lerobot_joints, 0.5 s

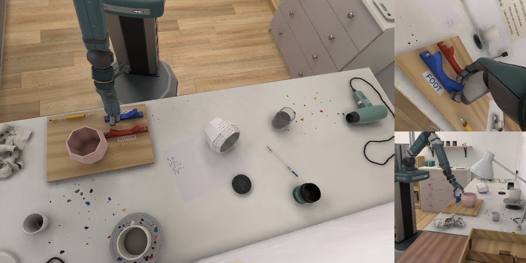R joints -6 38 120 -13 -22, 565 53 58, 2 -22 -97, 92 39 -7, 33, tips 15 23 124, 21 70 125, 4 71 125. Torso joints 609. Base. Camera 959 308 891, -40 9 -91, -5 99 12
{"j1.pos": -5.8, "j2.pos": 38.0, "j3.pos": 120.1, "j4.pos": -12.8, "j5.pos": -21.7, "grip.pos": 34, "thumb_x.pos": 15.2, "thumb_y.pos": 22.7, "thumb_z.pos": 124.0, "index_x.pos": 21.0, "index_y.pos": 70.3, "index_z.pos": 125.0, "middle_x.pos": 3.7, "middle_y.pos": 71.1, "middle_z.pos": 125.2, "t1.pos": 609.5, "forward.pos": 0.0, "left.pos": 0.0, "turn_left.pos": 0.0}

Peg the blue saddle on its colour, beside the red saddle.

{"j1.pos": -9.1, "j2.pos": 34.4, "j3.pos": 121.3, "j4.pos": -6.3, "j5.pos": -14.1, "grip.pos": 34, "thumb_x.pos": 15.5, "thumb_y.pos": 22.9, "thumb_z.pos": 124.0, "index_x.pos": 21.0, "index_y.pos": 70.0, "index_z.pos": 125.1, "middle_x.pos": 3.7, "middle_y.pos": 71.3, "middle_z.pos": 125.1, "t1.pos": 609.4, "forward.pos": 0.0, "left.pos": 0.0, "turn_left.pos": 0.0}
